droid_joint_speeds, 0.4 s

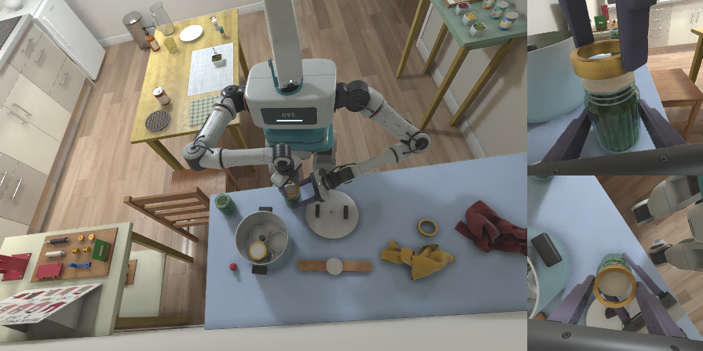R joints 98 15 -92 113 -83 86 -140, 331 1 160, 0 1 -100, -85 53 0, 71. L joints 19 54 -63 126 -118 19 -23, 334 -3 54, 28 -87 -41, -95 -31 1, 77. Torso joints 366. Base. Camera 784 147 1161, -44 -23 -87, -15 97 -19

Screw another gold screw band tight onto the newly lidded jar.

[-0.07, -0.01, -0.09, 0.01, -0.11, -0.05, 0.00, 0.53, 0.00, 0.00, 0.00, 0.00, 0.00, 0.00, 0.00, 0.48, 0.000, 0.000, 0.000, 0.000]
